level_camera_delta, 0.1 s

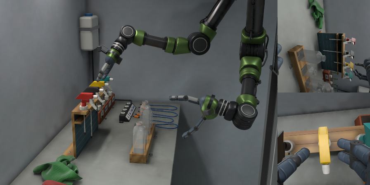R -181 397 1630, -51 86 8, 15 0 99, 44, tips 0 -31 145, 12 30 146, -12 30 146. L 154 458 1251, -90 39 21, -34 -91 24, 126, tips 0 75 145, 12 -74 147, -12 -74 147. Base. Camera 712, 0 28 96, 100 0 0

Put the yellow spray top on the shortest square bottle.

R491516501500500500491t500505500i500496500m500496500 L500500500 B500500500
